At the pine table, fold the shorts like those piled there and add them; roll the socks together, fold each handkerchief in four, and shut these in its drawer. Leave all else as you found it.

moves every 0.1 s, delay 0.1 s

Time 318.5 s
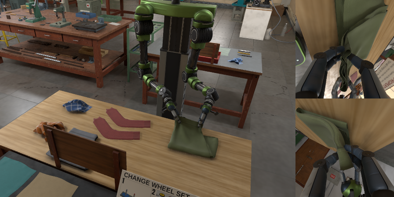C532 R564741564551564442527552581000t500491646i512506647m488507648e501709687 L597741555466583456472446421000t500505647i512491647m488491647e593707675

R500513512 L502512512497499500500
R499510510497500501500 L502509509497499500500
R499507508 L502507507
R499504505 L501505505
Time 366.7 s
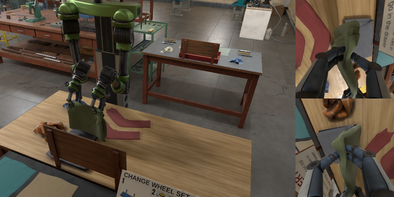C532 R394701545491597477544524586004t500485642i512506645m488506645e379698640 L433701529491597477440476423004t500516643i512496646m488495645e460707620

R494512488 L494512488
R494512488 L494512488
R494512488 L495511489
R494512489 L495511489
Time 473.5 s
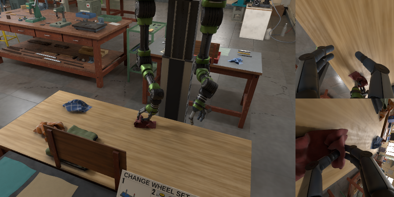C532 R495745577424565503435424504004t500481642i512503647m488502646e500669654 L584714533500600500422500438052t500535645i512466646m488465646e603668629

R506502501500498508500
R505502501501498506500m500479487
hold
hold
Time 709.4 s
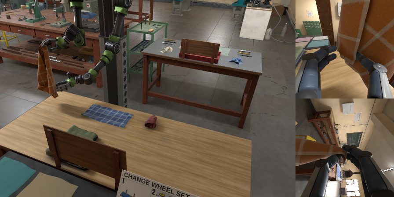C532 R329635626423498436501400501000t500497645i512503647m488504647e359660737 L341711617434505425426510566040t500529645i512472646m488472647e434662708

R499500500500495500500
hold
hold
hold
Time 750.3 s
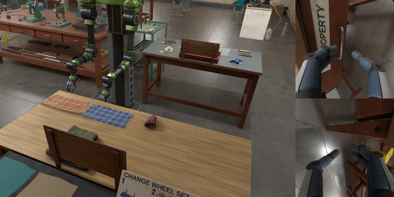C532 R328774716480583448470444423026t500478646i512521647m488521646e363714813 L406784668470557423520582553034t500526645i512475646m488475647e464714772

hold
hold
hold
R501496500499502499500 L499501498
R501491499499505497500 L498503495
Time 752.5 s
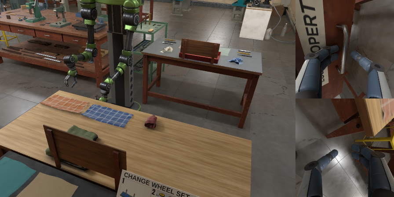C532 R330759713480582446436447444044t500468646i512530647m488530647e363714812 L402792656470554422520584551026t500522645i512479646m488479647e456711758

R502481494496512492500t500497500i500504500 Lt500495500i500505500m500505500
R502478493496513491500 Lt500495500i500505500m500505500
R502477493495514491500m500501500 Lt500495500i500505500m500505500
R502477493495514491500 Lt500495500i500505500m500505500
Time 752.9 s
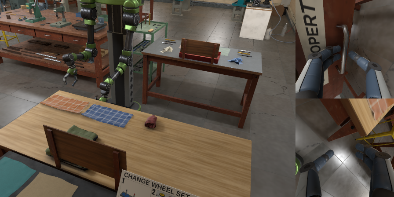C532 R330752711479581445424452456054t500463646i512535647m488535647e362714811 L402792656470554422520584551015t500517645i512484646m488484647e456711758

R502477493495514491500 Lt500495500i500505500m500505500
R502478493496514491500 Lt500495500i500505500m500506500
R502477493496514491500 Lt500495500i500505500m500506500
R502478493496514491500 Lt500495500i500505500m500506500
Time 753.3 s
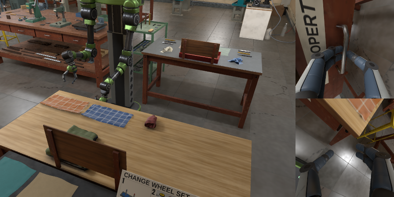C532 R331744708478581445413458473055t500463646i512535647m488535647e362714810 L402792656470554422520584551004t500511645i512489647m488490647e456711758

R502478494495513491500 Lt500495500i500505500m500505500
R502480494496512492500 Lt500498499i500502499m500503499
R502484496496510493500 Lt500489495i500509496m500510496
R502488497497507495500 Lt500480488i500516492m500517491
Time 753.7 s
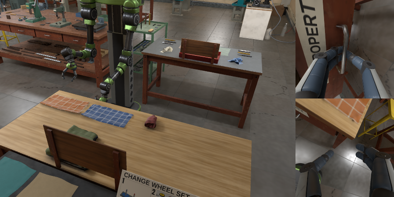C532 R331737706478580444406467489055t500463646i512535647m488535647e361714809 L402792656470554422520584551000t500506645i512494646m488495647e456711758

R501493499498504497500 Lt500474483i500521489m500522488
hold
Lt500477485
R501499501
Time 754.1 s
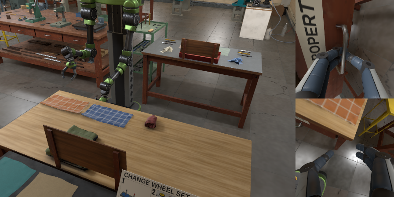C532 R331735705478580444405470495055t500463646i512535647m488535647e361714809 L402792655470554422520584551000t500502643i512499644m488499645e456711758

Lm500518489
hold
L501498503
L502498504
L503498507
L504498511
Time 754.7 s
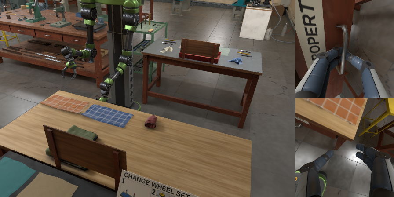C532 R331735705478580444405470495055t500463646i512535647m488535647e361714809 L402792656470554422520584550000t500502643i512499644m488499645e456711759

L506498515
L507498519
L508498521
L508498523
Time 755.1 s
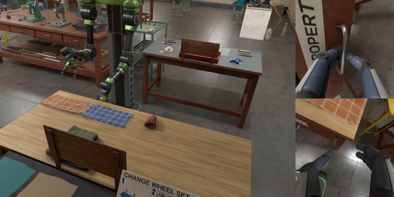C532 R331735705478580444405470495055t500463646i512535647m488535647e361714809 L404792660470554422520584551000t500502643i512499644m488499645e459713763

L508498523
L509498524
L509498524
L509498524
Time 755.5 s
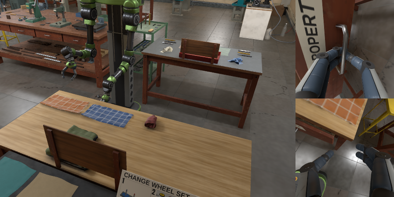C532 R331735705478580444405470495055t500463646i512535647m488535647e361714809 L407792667470554422520584551000t500502643i512499644m488499645e463714770

L509498524
L508498523
L508498524
L508498524
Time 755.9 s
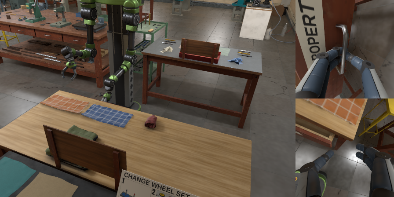C532 R331735705478580444405470495055t500463646i512535647m488535647e361714809 L409792674470554422520584551000t500502643i512499644m488499645e467714777

L509498524
R500499501 L509498524
L508498524
L508498524
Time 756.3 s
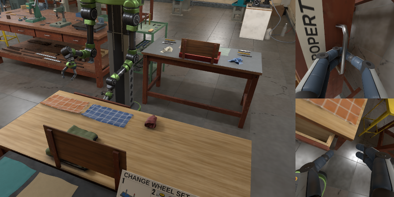C532 R331735705478580444405470495055t500463646i512535647m488535647e361714809 L412792682470554422520584551000t500502643i512499644m488499645e471714783

L508498523
L508498523
L507498521
L506498519
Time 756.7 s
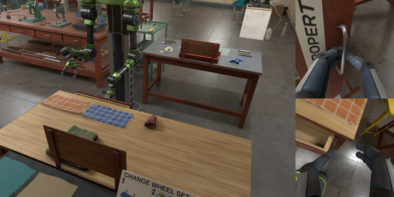C532 R331735705478580444405470495055t500463646i512535647m488535647e361714809 L415792688470554422520584551000t500502643i512499644m488499645e475714788

L505498515
L504498512
L503498509
hold
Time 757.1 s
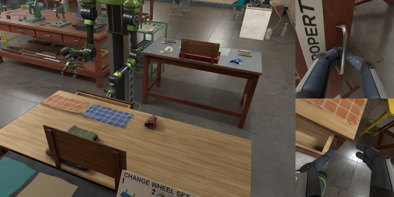C532 R331735705478580444405470495055t500463646i512535647m488535647e361714809 L416792692470554422520584551000t500502643i512499644m488499645e477713791

hold
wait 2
L501498505
L502498508
L504498513
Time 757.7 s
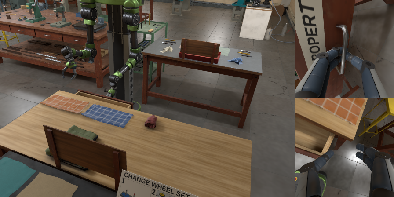C532 R331735705478580444405470495055t500463646i512535647m488535647e361714809 L417792693470554422520584551000t500502643i512499644m488499645e478713791

L505498517
L506498520
L507498520
L507498520
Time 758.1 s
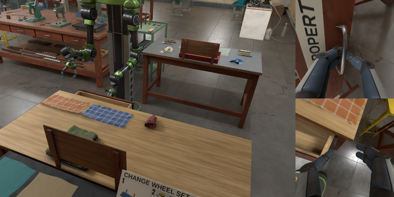C532 R331735705478580444405470495055t500463646i512535647m488535647e361714809 L418792697470554422519584551000t500502643i512499644m488499645e481712795

L507498520
L507498520
L507498519
L505498516
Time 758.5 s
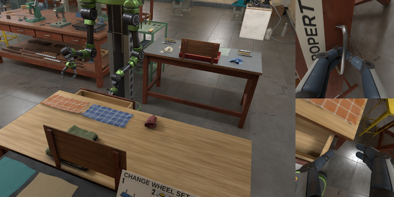C532 R331735705478580444405470495055t500463646i512535647m488535647e361714809 L421792703470554422520584551000t500502643i512499644m488499645e485711798

L504498513
L502498509
L501498506
hold
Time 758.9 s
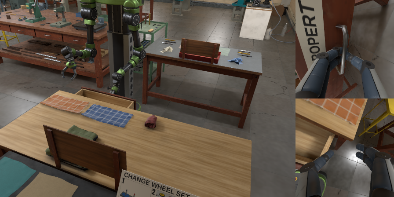C532 R331735705478580444405470495055t500463646i512535647m488535647e361714809 L422792706470554422520584551000t500502643i512499644m488499645e487710800

hold
L502498507
L504498511
L505498516
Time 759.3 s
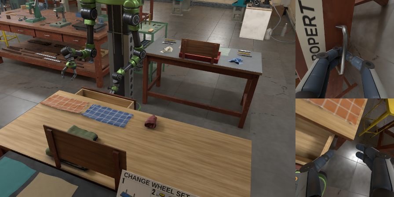C532 R331735704478580444405470495055t500463646i512535647m488535647e361714809 L422792707470554422519584551000t500502643i512499644m488499645e488710800

L506498519
L506498518
L506498516
L504498511
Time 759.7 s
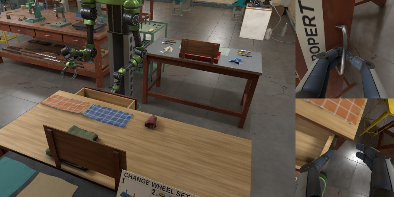C532 R331735705478580444405470495055t500463646i512535647m488535647e361714809 L424792712470554422520584551000t500502643i512499644m488499645e492708803

L502498507
hold
hold
L502498507
L503498511
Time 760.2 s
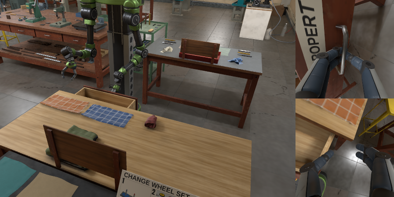C532 R331735705478580444405470495055t500463646i512535647m488535647e361714809 L425792713470554422519584551000t500502643i512499644m488499645e493708803

L505498516
L506498518
L506498518
L506498516
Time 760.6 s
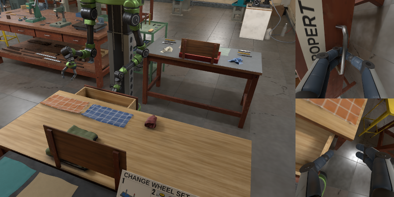C532 R331735705478580444405470495055t500463646i512535647m488535647e361714809 L426792717470554422519584551000t500502643i512499644m488499645e497706804

L504498512
L502498507
hold
hold
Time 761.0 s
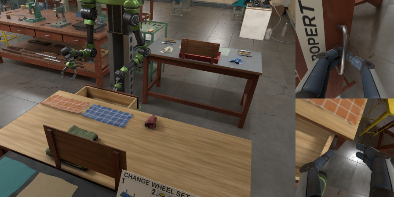C532 R331735705478580444405470495055t500463646i512535647m488535647e361714809 L428792720470554422519584551000t500502643i512499644m488499645e499706804

L501498506
L503498510
L504498514
L505498516
L505498515
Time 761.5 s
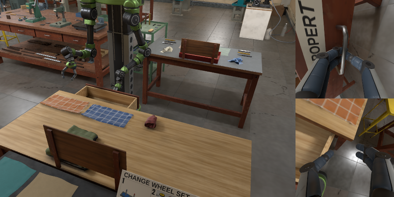C532 R331735705478580444405470495055t500463646i512535647m488535647e361714809 L428792723470554422520584551000t500502643i512499644m488499645e502705804

L505498513
L503497510
hold
hold
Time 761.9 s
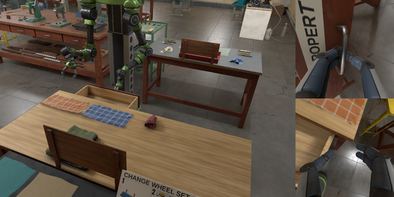C532 R331735705478580444405470495055t500463646i512535647m488535647e361714809 L430792726470554422520584551000t500502643i512499644m488499645e504704804

hold
L501498506
L503498509
L504498513
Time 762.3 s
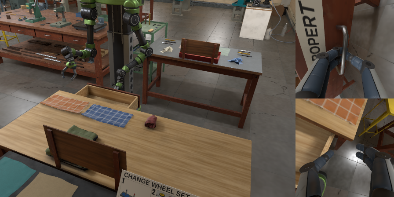C532 R331735705478580444405470495055t500463646i512535647m488535647e361714809 L430792727470554422520584551000t500502643i512499644m488499645e505703803

L505498515
L505498515
L505498513
L503498510
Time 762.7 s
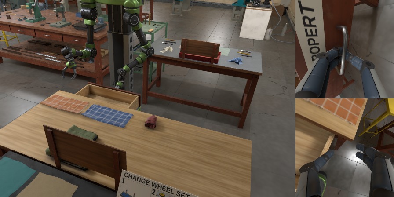C532 R331735705478580444405470495055t500463646i512535647m488535647e361714809 L432792731470554422519584551000t500502643i512499644m488499645e510702801

hold
hold
hold
hold
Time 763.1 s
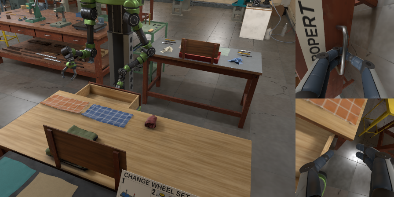C532 R331735705478580444405470495055t500463646i512535647m488535647e361714809 L432792732470554422520584551000t500502643i512499644m488499645e511701800

Lt500491495i500507497m500506496
Lt500504502i500497502m500496501
Lt500513502i500488502m500488501
Lt500521502i500480501m500480501
L501499501t500523501
Li500483501m500483501
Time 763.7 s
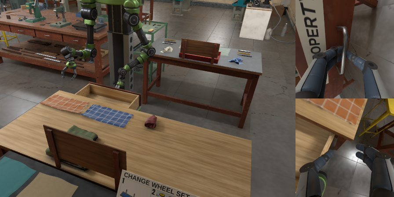C532 R331735705478580444405470495055t500463646i512535647m488535647e361714809 L432792732470554422520584551014t500517645i512486646m488486646e511701800

Li500489500
Lt500503500
Li500497500m500497500
hold
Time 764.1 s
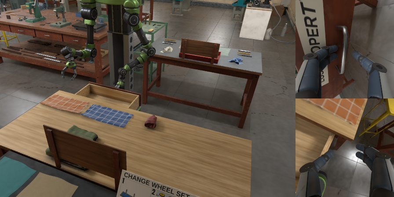C532 R331735705478580444405470495055t500463646i512535647m488535647e361714809 L432792732470554422520584551039t500529645i512472646m488473647e511701800

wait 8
L500499502
L501498506
L503495511
L505493516
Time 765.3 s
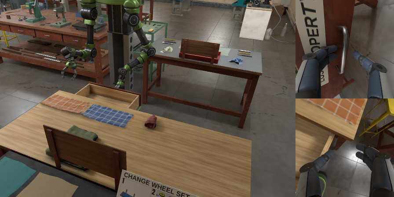C532 R331735705478580444405470495055t500463646i512535647m488535647e361714809 L432791733470554422519584551040t500529645i512472647m488472647e513701798

L506489518
L507486517
L507482514
L508480510
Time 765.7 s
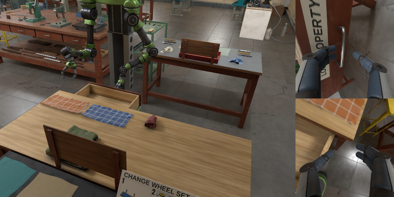C532 R331735705478580444405470495055t500463646i512535647m488535647e361714809 L435787739470554422519584551040t500529645i512472647m488472647e521698789

L507478506
L507477503
L505479501
L505483499
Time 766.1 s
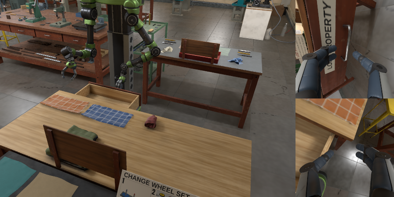C532 R331735705478580444405470495055t500463646i512535647m488535647e361714809 L437780741470554422520584551040t500529645i512472647m488472647e526694788

L502488499
hold
hold
hold
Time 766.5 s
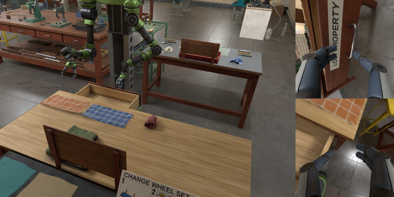C532 R331735705478580444405470495055t500463646i512535647m488535647e361714809 L438776741470554422520584551040t500529645i512472647m488472647e527693789

hold
R500498501 L500498500
R500493501e500494500 L500494500e500494501
R500486501e500487500 L500487501e500486501
R500479501e500479500 L500479501e501479500
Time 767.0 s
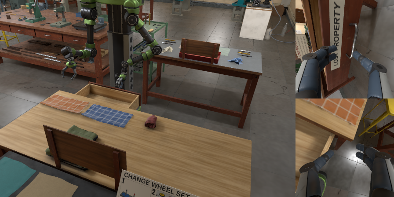C532 R331733705478580444405470495055t500463646i512535647m488535647e361712809 L438774740470554422520584551040t500529645i512472647m488472647e527691790

R500472501e499476499 L500472501e502474500
R500469501e499474498 L500469501e502473500
R500469501e499474498 L500469501e502473500
R500472501e499474499 L500472501e501474500
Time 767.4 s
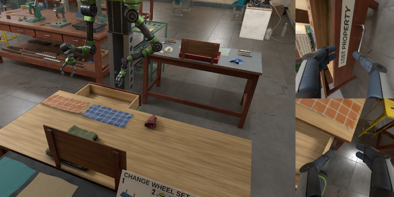C532 R331723705478580443405470495055t500463646i512535647m488535647e361703809 L438764741470554422520584551040t500529645i512472647m488472647e528682790

R500474501e500474499 L500473500e500474500
R500474501e500474500 L500474500e500474500
R500474501e500474500 L500474501e500474500
R500474501e500474500 L500475501e500474500
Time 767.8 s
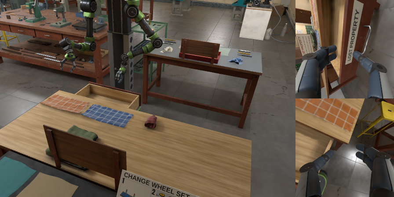C532 R331714705478580444405470495055t500463646i512535647m488535647e361694808 L438755740470554422520584551040t500529645i512472647m488472647e528673790

R500475501e500474500 L500475501e500474500
R500475501e500474500 L500475501e500474500
R500474501e500474500 L500474501e500474500
R500474501e500474500 L500474501e500474500
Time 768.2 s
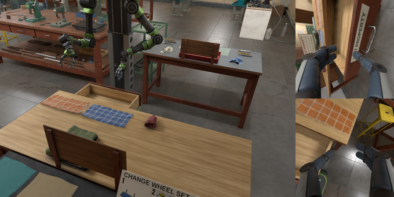C532 R331705705478580444405470495055t500463646i512535647m488535647e361685809 L438746741470554422519584551040t500529645i512472647m488472647e528664790

R500476501e500474500 L500476501e499475500
R500480501e501475502 L500480501e498476500
R500487501e501482502 L500487500e498483500
hold
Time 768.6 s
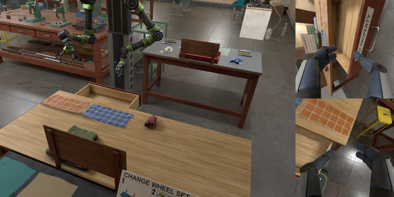C532 R332698705478580444405470495055t500463646i512535647m488535647e361677809 L438739740470554422520584551040t500529645i512472647m488472647e528656790

hold
hold
R501500500501501500500 L499498499501499501500t500504500i500496500m500496500
R502501499501501499500 L499498497503498502500t500508500i500492500m500492500
R504503498502502498500 L498497494505496503500
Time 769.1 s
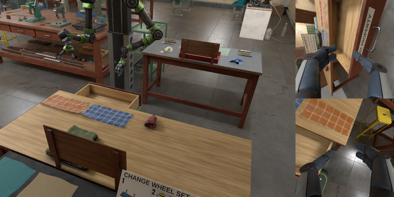C532 R332698704478580444405470495055t500463646i512535647m488535647e361676809 L438739740470555422519584551043t500530645i512470647m488471647e527655793

R505504497503503498500 L497495491506494504500
R507506496504503498500 L496494488508492505500
R509507494504504497500 L495494486510490507500
R511509492505505496500 L493493483513489508500
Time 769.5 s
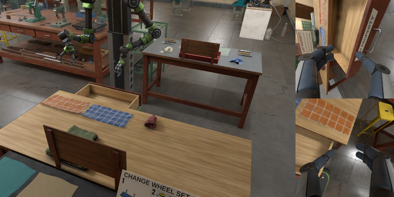C532 R334700703478582448404472497055t500463646i512535647m488535647e360676807 L437738737473560424511580559055t500536645i512464647m488465647e518657809

R512511491506506495500 L491492481514488509500
R512512490506506495500 L489491480515487510500
R513512490507506495500 L487491480515486510500
R513512490507506495500 L486492480516486510500
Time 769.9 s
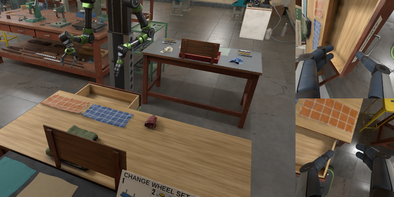C532 R338704700479587455402478502055t500463646i512535647m488535647e360675802 L434735730477569432493569572055t500536645i512464647m488464647e501662818

R514511490507506495500 L486493481516486510500
R514512491506507495500 L485493481516486510500
R514512490506507495500 L484493482515485510500
R514512491507506495500 L482493483515484508500
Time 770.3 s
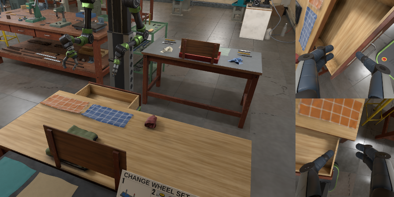C532 R342708696482592464402483508055t500463646i512535647m488535647e359674797 L429733724479579442472552581055t500536645i512464647m488464647e489668813

R514512491507506495500 L481493484514483505500
R514511490506506495500 L479493485514482503500
R513512490506506495500 L477494486514481501500
R513511490506506495500 L475494487514481501500
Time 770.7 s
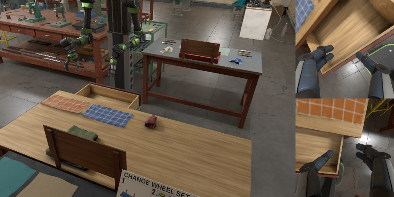C532 R347713692485595473402489515055t500463646i512535647m488535647e359673792 L422731718485587453452535580055t500536645i512464647m488464647e483673802

R513512491507506495500 L473494487514481501500
R513511491507507495500 L471495489514481501500
R514512491507507495500 L469495490514481501500
R514512490506506495500 L468495491514482502500
